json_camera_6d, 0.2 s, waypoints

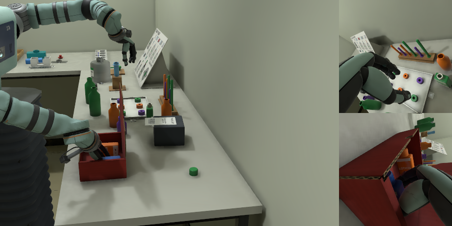R -197 163 1251, 49 78 38, -15 -35 92, 33, tips 12 16 105, 17 62 105, 4 62 105. L -158 -203 1554, 5 94 33, -40 32 -86, 37, tips 13 -14 105, 18 -64 105, 3 -64 105. Base. Camera 1383, 0 -94 -34
{"right": {"position": [-0.197, 0.163, 1.251], "rotation": [-0.858, 0.510, 0.055, -0.152, -0.354, 0.923], "gripper": 0.033, "thumb": [0.012, 0.016, 0.105], "index": [0.017, 0.062, 0.105], "middle": [0.004, 0.062, 0.105]}, "left": {"position": [-0.158, -0.203, 1.554], "rotation": [0.917, 0.093, -0.389, -0.397, 0.322, -0.859], "gripper": 0.037, "thumb": [0.013, -0.014, 0.105], "index": [0.018, -0.064, 0.105], "middle": [0.003, -0.064, 0.105]}, "base": [0.000, 0.000, 0.000]}

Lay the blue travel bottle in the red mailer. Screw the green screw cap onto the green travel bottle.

{"right": {"position": [-0.196, 0.136, 1.242], "rotation": [-0.858, 0.511, 0.054, -0.152, -0.354, 0.923], "gripper": 0.033, "thumb": [0.012, 0.016, 0.105], "index": [0.017, 0.062, 0.105], "middle": [0.004, 0.062, 0.105]}, "left": {"position": [-0.158, -0.203, 1.554], "rotation": [0.917, 0.093, -0.389, -0.397, 0.322, -0.859], "gripper": 0.037, "thumb": [0.014, -0.013, 0.105], "index": [0.018, -0.064, 0.105], "middle": [0.003, -0.064, 0.105]}, "base": [0.000, 0.000, 0.000]}
